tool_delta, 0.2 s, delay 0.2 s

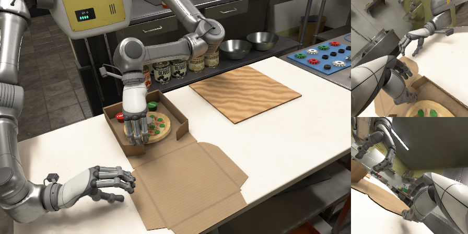R -171 530 420, 81 57 11, 57 -82 7, 47, tips 13 19 134, 25 83 135, 6 83 135, -11 83 131. L -156 498 597, 0 100 1, -12 -1 99, 49, tips 13 -18 134, 25 -84 135, 6 -84 135, -11 -84 131. Base. Camera 579, -5 60 80, 100 8 0

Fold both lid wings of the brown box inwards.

R500500500500500500501t500500500i500500500m500500500r500501500 L503489537501500500501t500500500r500500500 B500500500
